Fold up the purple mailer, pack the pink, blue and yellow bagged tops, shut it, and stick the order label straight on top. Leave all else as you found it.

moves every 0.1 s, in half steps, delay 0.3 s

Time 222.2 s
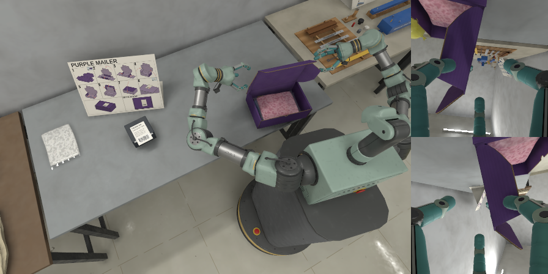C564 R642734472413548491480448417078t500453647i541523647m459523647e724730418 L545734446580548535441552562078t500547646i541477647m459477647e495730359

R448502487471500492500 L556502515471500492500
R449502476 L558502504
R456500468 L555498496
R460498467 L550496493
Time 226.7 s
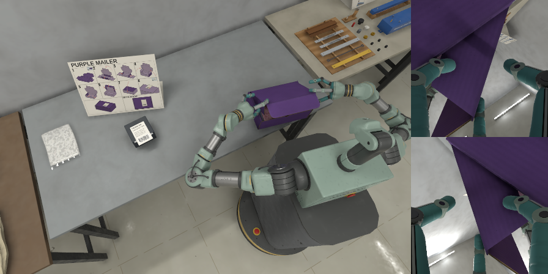C564 R638754442405526519484513402078t500453647i540524647m460524647e745764389 L567756424573525564438486577079t500547646i541476647m459476647e492766328

R511456482456520448500
R508460481455520447500
R507458480452520443500 Lm503500499
R506456478448520441500
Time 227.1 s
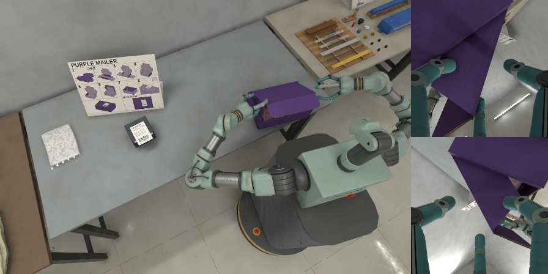C564 R643748440417553518477497403078t500453647i540524647m460524646e746749398 L566756423573525564438486577078t500547646i540476647m459476647e491766328

R503454475446520438500
R498452471442520434500 Li499501499
R473456468448520439500
R427468463463514455500
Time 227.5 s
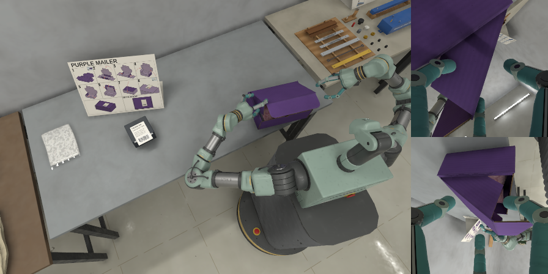C564 R645742436444582505460478411078t500453647i541524647m460524646e733732415 L566756424573525564438486577078t500547646i540476647m459477646e491766328

R385484457481508475500 Li500500501
R363496456492502489500 Li500500501
R359500456 Lm503499500
R360504458
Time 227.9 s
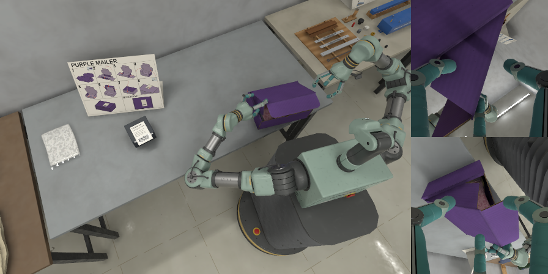C564 R635736429471595486444471422078t500453647i541524647m460524646e711717428 L566756423573525564438486577078t500547646i540477646m459477646e491766328

R374510463 L503498498i501499500
R400520471
R434524480502502503500 L487492500500500500500
R469518489509500506500 L450478503497502502500
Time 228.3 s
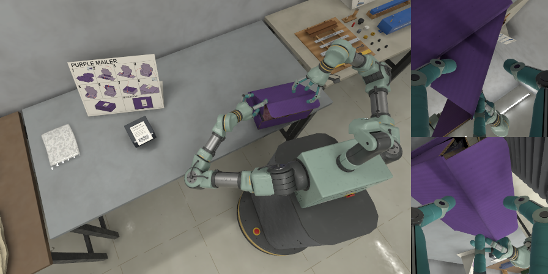C564 R610737422473595485443472423078t500453647i541524647m460524646e686716434 L566756423573525564438486577078t500547646i540477647m459476646e491766328

R491508492515500506500 L428474527489506506500i501499500m503500500
R501502494516500505500 L439486569477514513500m501501500e504468585
R504502495516500505500e500506500 L464502608466518518500m499501500
R503504498515500504500t500501500 L481512625461522522500m498501500
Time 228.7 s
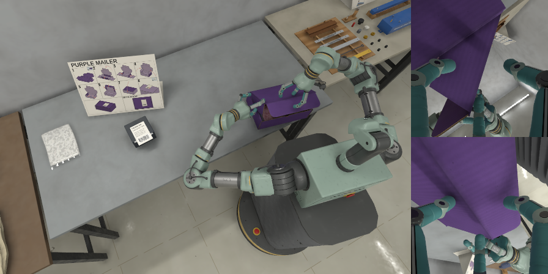C564 R601741420471595490444474422078t500452647i541524647m460524646e679718435 L558754425573528562439487578078t500547646i541476646m461476646e489762328

R503504498514500505500 L486514624460520523500
R504502495514500505500 L489512611463518521500
R504500495514500505500 L495510596469516519500
R504500495511500504500 L500512586474514515500
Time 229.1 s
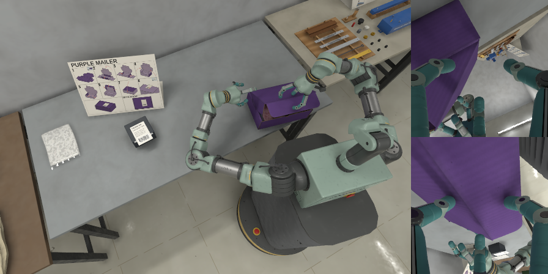C564 R600742420469595499444480420079t500453647i541525647m460524646e679719435 L553756445576548544450499587078t500547646i541476646m460477646e495754355

R502502496510500503500i500498500 L506514581476512515500
R502504496512500503500 L538522577480508513500
R501504494515500504500 L582530568486506511500
R501504494519500505500 L621540557
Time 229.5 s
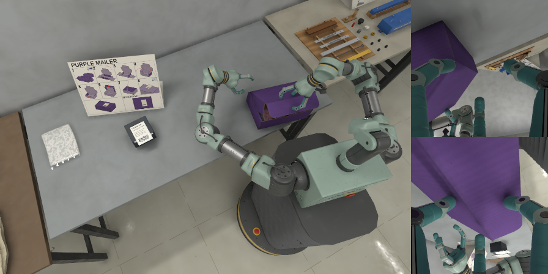C564 R601742419466594506444485418078t500453647i541524647m460524646e680718435 L552760461574562526459511591078t500547646i541476646m460477646e507740377

R501504494519500505500 L638542546
R501504494519500505500 L638542533
R501504494519500505500 L630538522
R499504496519500505500i500499500 L614530509500498500500
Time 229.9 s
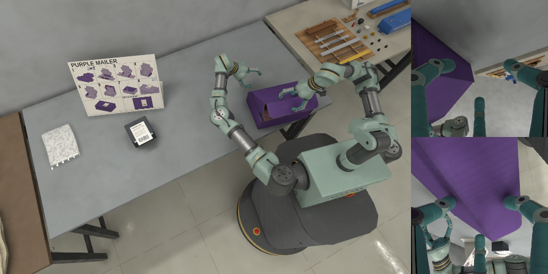C564 R601743419464592515445492417078t500453647i541523647m460524646e680718435 L570766473572567519461515591078t500547646i541476646m460477646e523738391

R499506496519500505500 L598522496
R496512501525500506500 L566512490
R489518506530500507500
R483522518
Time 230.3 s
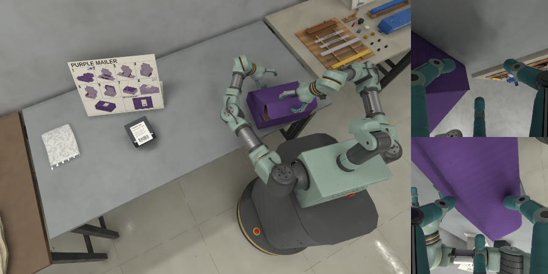C564 R601744419461588526445500417078t500453647i541524647m460524646e680717435 L591773476572567520461515591078t500547646i541476646m460477646e533743396

R478524527510500503500i498499500 Li499499500
R481524535493500500500
R482524536485500496500i495498500
R486526528486500498500
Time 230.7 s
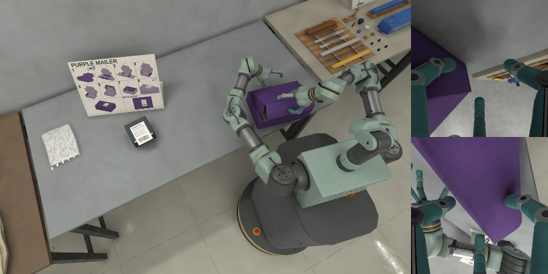C564 R598748421459583537445509417080t500453647i544524646m460524646e679717435 L595774475572567520461515591078t500547646i541477646m460477646e534744396

R490530513494500499500i494497500
R495536496507500502500i494497500 Li500498500
R499540488519500505500i494497500
R502540483526500508500
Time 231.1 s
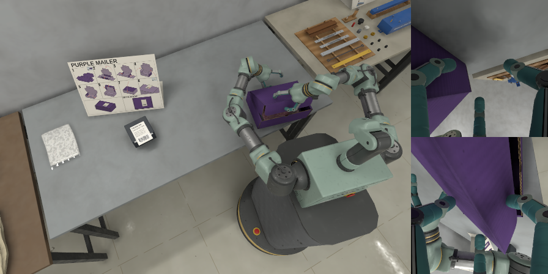C564 R596752426460587530445503417080t500453647i543525646m460524646e680723435 L595774475572567520461515591078t500547646i541477646m460477646e534744396

R503536480526500508500i493497501e500500500
R497526477505502504500e497488500 Li500497500e504502502
R489514473479502496500i492497501e491496502
R489510476463500491500t500501500e490516500
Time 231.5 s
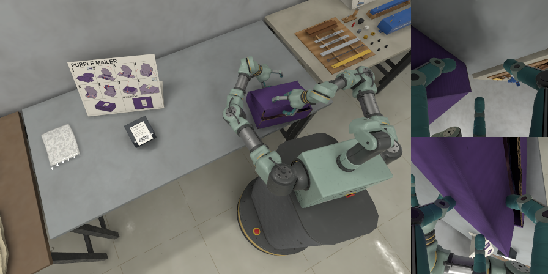C564 R596759424457581541445512417080t500453647i543524646m460524646e679725435 L595774475572567520461515591078t500547646i541477647m460477646e534744396

R492514483460500490500i491496499e497530500
R498520491463500491500t500506500 Li500501500
R501520494464500492500i495497499
R502524496467500493500t500507499
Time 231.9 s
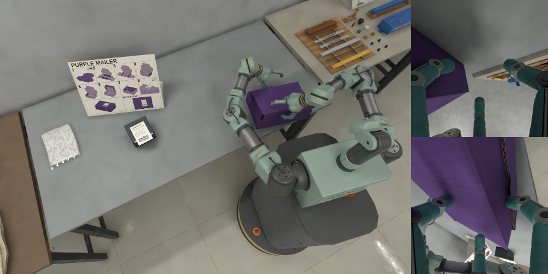C564 R595762420461588528445502417080t500449647i539524647m460524646e678725435 L595774475572567520461515591079t500547646i541475646m460477646e534745396

R500526497471500495500t500506499i498498499 L500498497i500501500
R500518497480500497500t500505499i499499499
R500510497t500504500i503501500
Ri505503501
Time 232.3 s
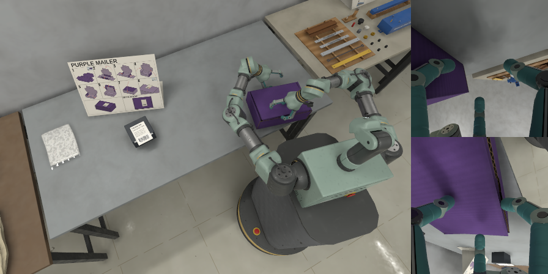C564 R595766419465593511445489417074t500453646i536521646m460524646e678730435 L595774475572567520461515591078t500547646i541476647m460477646e534744396

R500502497t500502501i506503501
Rt500501501
Rt500500501
hold
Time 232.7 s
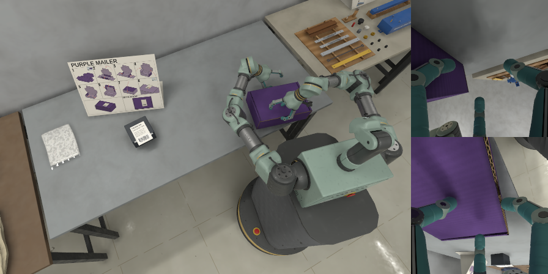C564 R595767419466594508445486418076t500455646i539523647m460524646e679731435 L595774475572567520461515591078t500547646i541476647m460477646e534744396

Rt500499500
hold
R503492498497500500500t500507500i494496500m505496500 L489490498t500495500i496503500m504502500
R513466500t500512500i490494500m510493500 L462470503
R532434506497502500500t500512500i490494500m510494500 L436442501t500495500i496503500m504502500
R560408512499504498500t500512500i489494500m510494500 L420410488t500495500i496502500m504502500
R589406518498510497500t500512500i489494500m510494500 L413394468t500499500i498501500m501501500e448446481
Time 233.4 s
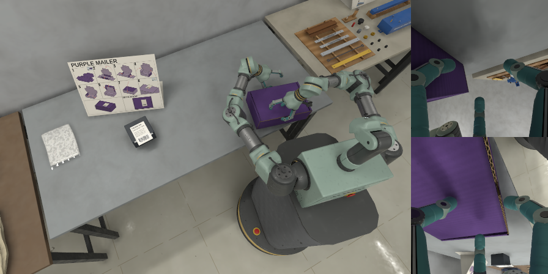C564 R595767419466594507445486418071t500459647i539522647m462522647e679730435 L594773475572567520461515591074t500545647i539477647m461478646e533743396

R611420524494522489500t500512500i489494500m510494500 L409388453502500503500t500491499i489506498m511506498e437448470
R623440530490536483500t500505500i489493500m511494500 L404406440504498509500t500498500i498501500m502501500
R629454535486546478500t500505500i495497500m505497500 L395440424509494518500t500489498i488507497m512507497
R632464538485552476500i495497500m505497500 L385478411514490525500t500502501i503498501m497498501
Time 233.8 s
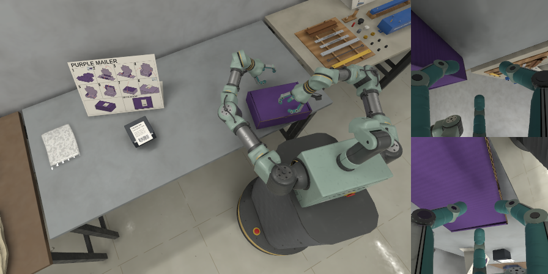C564 R607752422467594507441486420041t500475647i526515647m474515647e691720434 L580758473572567520460515591066t500540647i536480647m465480646e524734392

R633470537486554475500t500505498i494497497m505497497 L382506404517488530500i503498501
R633472537485556474500t500501500i498499500m502499500 L382516401519486531500
R635472538485556474500 L385520401517486532500t500502500
R618474533487548477500 L385520401517486532500
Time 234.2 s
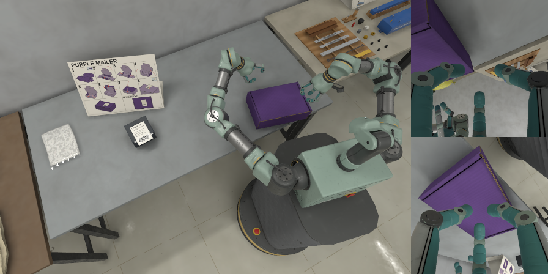C564 R630744429482598506420489442024t500481647i518510647m482510647e708711429 L560748460562573528455504589052t500535646i529483646m471483645e505731377

R575482519492530486500 L386520403517488532500
R530492507 L385520401518486534500
R504498499500502497500 L383522403518486534500
L383522403518486534500
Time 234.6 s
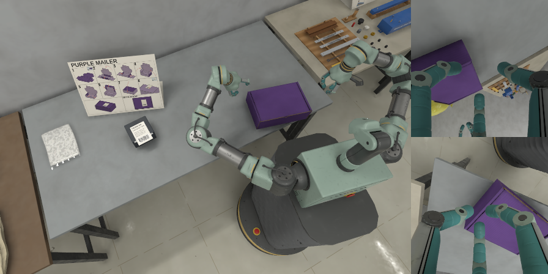C564 R654740435498600501404498471022t500481647i516510647m483510647e720704421 L538753443544580542448484584060t500538647i533481647m467481646e489732353

R499498498 L385522401517488532500
L386520403517488532500
L386520403518486534500
L386520403518486534500
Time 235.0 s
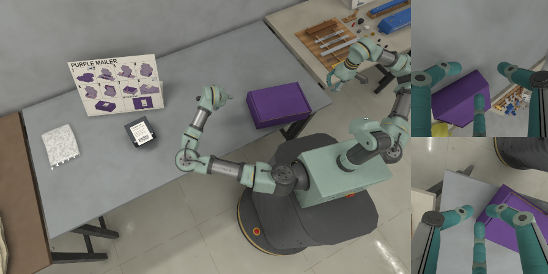C564 R655739436500600500404500474022t500481647i516510647m483510647e720704421 L516757426522581554447464576060t500538647i533481647m467481646e481731327

L386522403520486533500
L385522404519486531500
L385522404519486531500
L385520404518486534500e540448394
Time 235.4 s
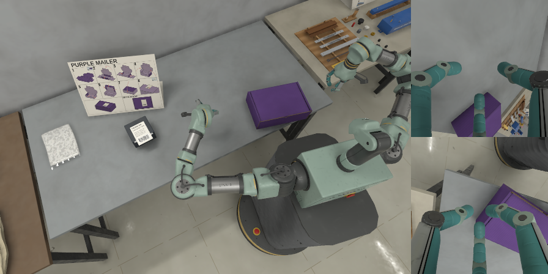C564 R655739436500600501404500474022t500481647i516510647m483510647e720704421 L494761409501576564450444567060t500538647i533481647m467481646e482724298

L386520403518486534500e541464409
L386520403518486534500
L385520404520486533500
L385522404521486534500
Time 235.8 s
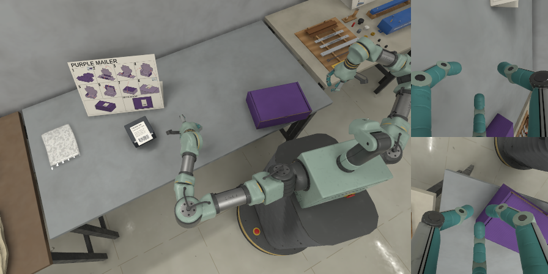C564 R655739436500600501404500473022t500481647i516510647m483510647e720704421 L472765392480567572458428555060t500538647i533481647m467481646e489714278

L385522404520486533500
L403520418516488531500
L440514448509492518500
hold
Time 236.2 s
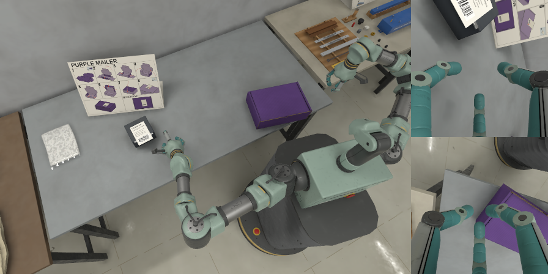C564 R655739436500600500404500473022t500481647i516510647m483510647e720704421 L450769375461551577470414542060t500538647i533481647m467481646e496717265

L498498497
hold
hold
hold
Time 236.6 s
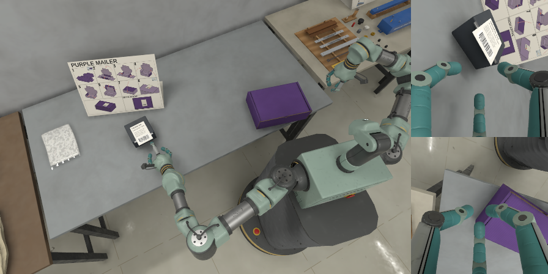C564 R655739436500600501404500473022t500481647i516510647m483510647e720704421 L440772366453542578478409536060t500538647i533481647m467481646e498724261

hold
R503498498 L503494498
R505498496 L504494499
hold
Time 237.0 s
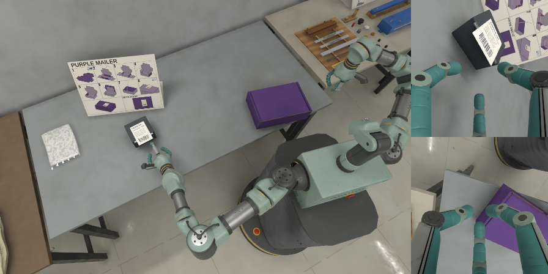C564 R655739436500600501404500473022t500481647i516510647m483510647e720704421 L440772366453542577478409536060t500538647i533481647m467481646e498724261

hold
hold
L481502512t500497500i498501500m502501500
L461508525t500495500i496503500m504503500e471510537
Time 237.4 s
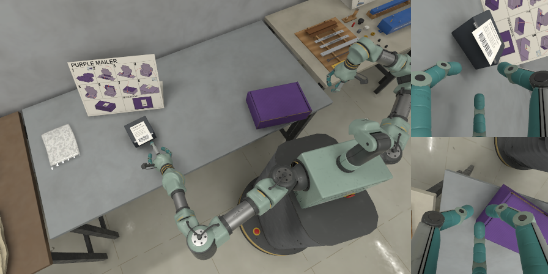C564 R655739436500600501404500473022t500481647i516510647m483510647e720704421 L440771366453542577478409536060t500538647i533481647m467481646e498723261

L450512533t500495500i496503500e467512550
L454510532500502500500t500495500i496502500m504503500e471508547
L468506524t500495500i495502500m504502500e476502538
L482500519t500495500i495502500m504502500e483500528
L491498514t500495500i496502500m504502500e489502521
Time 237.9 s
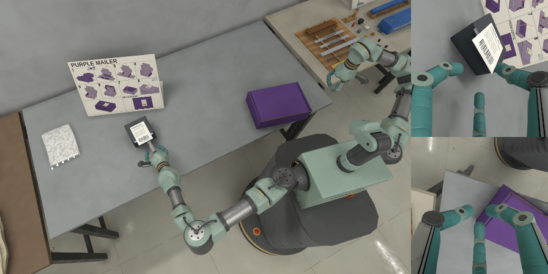C564 R655739436500600501404500473022t500481647i516510647m483510647e720704421 L433773370453542578477409536052t500533647i530483647m470483646e493725268

L494498515t500495500i496503500m504502500e490502520
L491498514t500495500i496503500m504502500e490502520
L491498514t500495500i496503500m504502500e490502520
L492496516t500495500i495502500m504502500e490504520
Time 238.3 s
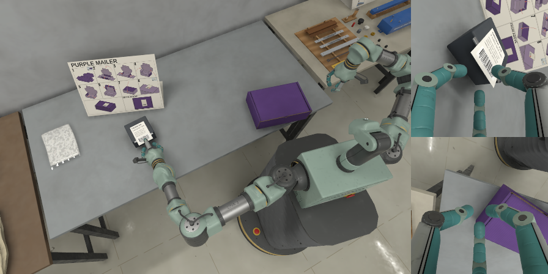C564 R655739435500600501404500473022t500481647i516510647m483510647e720704421 L429774374454543578478409536041t500527647i525486647m475485646e491725272

L494496515t500495500i495502500m504502500e492502516
Lt500495500i495502500m504502500e492500513
Lt500495500i496503500m504503500
Lt500495500i496503500m504503500
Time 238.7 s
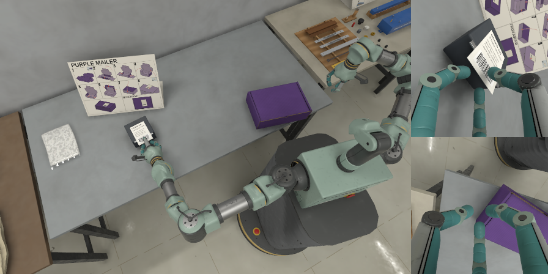C564 R655739436500600501404500473022t500481647i516510647m483510647e720704421 L427775377454543578478410536029t500521647i520489647m479488646e489725275

Lt500495500i495503500m504503500
Lt500495500i495503500m504502500
Lt500495500i495503500m504502500
Lt500495500i495503500m504502500
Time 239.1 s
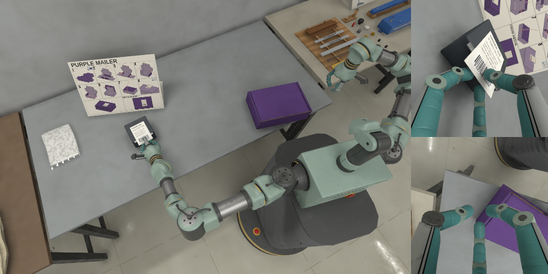C564 R655739436500600501404500473022t500481647i516510647m483510647e720704421 L427775378454543578478410536018t500515647i515492647m484491647e489725276

Lt500500499i495503500m504502500
L502498499t500501499i495503499m505503500
Li494503499m505503500
Lm505503500
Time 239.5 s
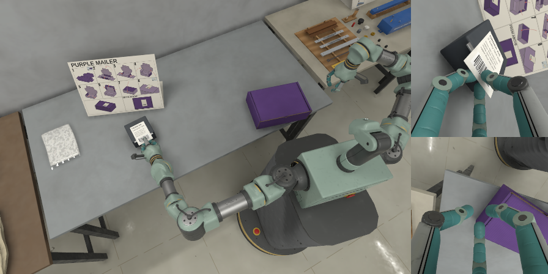C564 R655739436500600501404500473022t500481647i516510647m483510647e720704421 L427774378454542578478409536008t500511648i509495647m488493647e489725276

Lm505503500
Lt500491496i489507492m511506493
Lt500482490i478513482m521512483
Lt500476485i470517473m528516474
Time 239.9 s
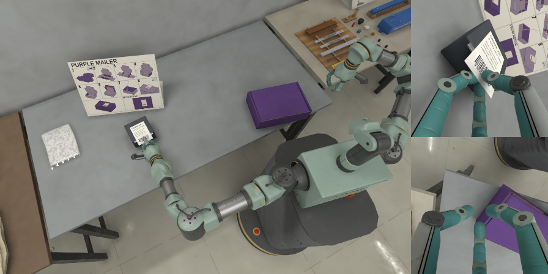C564 R655739436500600501404500473022t500481647i516510647m483510647e720704421 L427775378454543578478410536003t500512647i506496648m492496648e489725276

L503496498
L505486496
L507472492
L509454486m527514477
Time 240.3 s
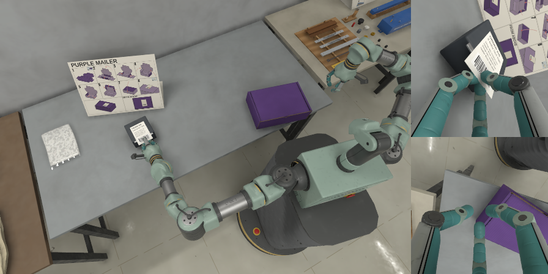C564 R655739436500600501404500473022t500481647i516510647m483510647e720704421 L427774378454542578478409536000t500510646i505499646m495498646e489725276

L513440478
L516428475e516442478
L517430477e515440484
L514450485e510456493
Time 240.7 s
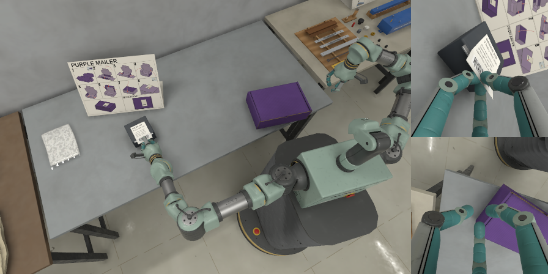C564 R655739436500600500404500473022t500481647i516510647m483510647e720704421 L427770377454543578478410536000t500509645i504499646m495499645e490720274

Le506476495
hold
L500496497501500502500
hold
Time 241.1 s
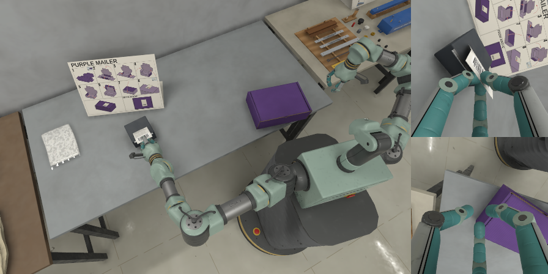C564 R655739435500600501404500473022t500481647i516510647m483510647e720704421 L430759373454543578478410536000t500509645i504499646m495499645e493711271

hold
hold
L543482530497506500500
L582468561497510500500
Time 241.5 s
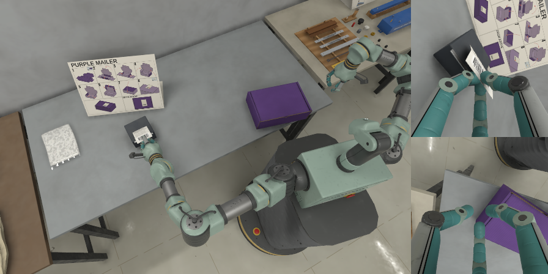C564 R655739436500600501404500473022t500481647i516510647m483510647e720704421 L429759373454542578478409536000t500509645i504499646m495499645e493712271

L612458585497514500500e487516520
L618456589497516500500e483514528
L619456588497516500500
L618458586497516500500
